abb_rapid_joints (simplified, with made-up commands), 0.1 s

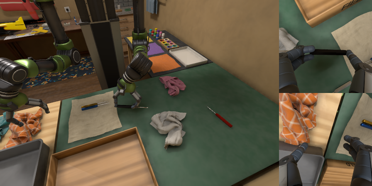R joints 20 -7 123 -24 -90 -140, 398 -378 132, -3 8 -100, -41 91 8, 95, tips 0 -56 146, 12 55 147, -12 55 146. L joints -13 -7 115 42 -99 79, 434 55 100, 30 -12 -95, -47 -88 -3, 80, tips 0 63 145, 12 -33 132, -12 -35 132. Torso joints 658. Base. Camera 857 31 600, -70 15 -70, 25 97 -4
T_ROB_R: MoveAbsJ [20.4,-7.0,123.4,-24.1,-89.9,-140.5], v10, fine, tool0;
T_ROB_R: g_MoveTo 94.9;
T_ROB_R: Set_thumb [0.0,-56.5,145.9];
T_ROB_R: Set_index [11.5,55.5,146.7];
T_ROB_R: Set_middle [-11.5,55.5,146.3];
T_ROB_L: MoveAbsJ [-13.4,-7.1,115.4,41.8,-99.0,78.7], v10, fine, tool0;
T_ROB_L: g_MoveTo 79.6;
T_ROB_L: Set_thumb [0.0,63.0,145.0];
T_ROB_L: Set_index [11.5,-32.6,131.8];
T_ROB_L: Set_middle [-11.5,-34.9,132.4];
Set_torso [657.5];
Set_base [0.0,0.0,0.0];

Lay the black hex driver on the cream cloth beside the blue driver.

T_ROB_R: g_MoveTo 94.8;
T_ROB_R: Set_thumb [0.0,-56.4,145.9];
T_ROB_R: Set_index [11.5,55.4,146.8];
T_ROB_R: Set_middle [-11.5,55.1,146.3];
T_ROB_L: MoveAbsJ [-22.6,-6.2,113.1,41.4,-92.4,96.0], v400, fine, tool0;
T_ROB_L: g_MoveTo 65.1;
T_ROB_L: Set_thumb [0.0,51.3,146.7];
T_ROB_L: Set_index [11.5,-27.3,130.1];
T_ROB_L: Set_middle [-11.5,-27.1,130.3];
